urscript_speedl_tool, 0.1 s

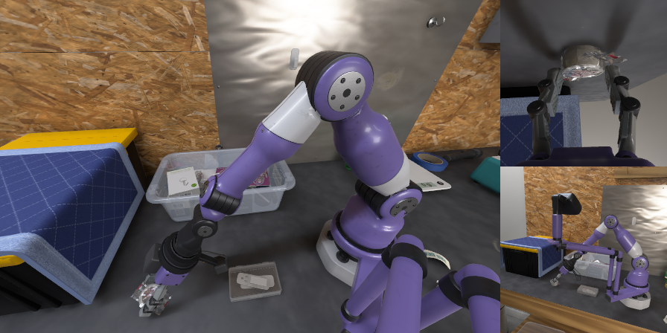R -193 396 142, -58 79 -20, 29 -4 -96, 44. Camera 424, 0 57 82, 100 0 0

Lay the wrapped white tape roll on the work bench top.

speedl(in_tool([0.002, -0.003, -0.002, 0.00, 0.00, 0.00]), a=5)
rq_move(81)
